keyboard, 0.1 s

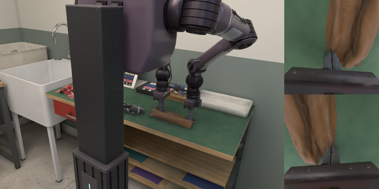R 267 571 1077, 0 100 1, 56 -1 83, 2. L 121 571 1174, 1 100 1, -55 2 -84, 2. Base. Camera 1404, 1 38 92, 100 -2 0

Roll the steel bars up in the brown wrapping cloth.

R> z3 L> z3
